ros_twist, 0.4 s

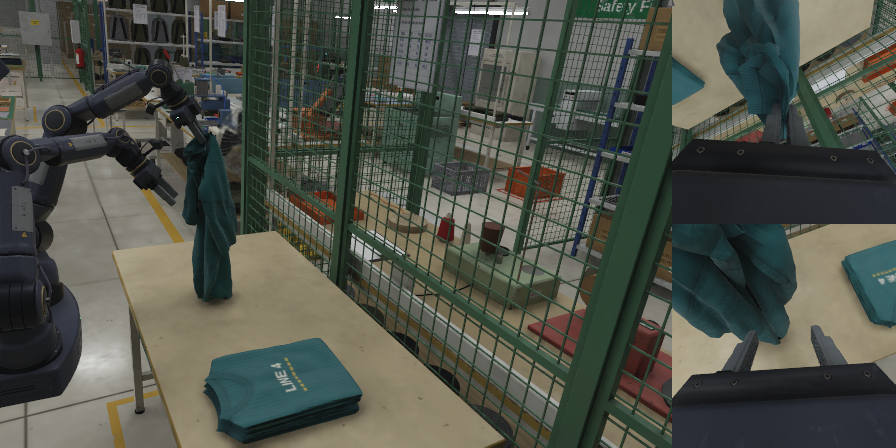R 458 161 392, 66 -16 -73, -24 -97 0, 66. L 559 201 564, 53 5 -84, 41 86 31, 7. Base. Camera 230 -1379 904, 43 83 -35, 90 -43 8

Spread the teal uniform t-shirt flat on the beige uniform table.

right_twist: {linear: {x: 0.043, y: -0.018, z: 0.008}, angular: {x: -0.10, y: -0.41, z: 0.00}}
right_gripper: {position: 0.055}
left_twist: {linear: {x: -0.001, y: 0.001, z: 0.000}, angular: {x: 0.00, y: 0.00, z: 0.00}}
left_gripper: {position: 0.004}
cmd_vel: {linear: {x: 0.000, y: 0.000}, angular: {z: 0.000}}
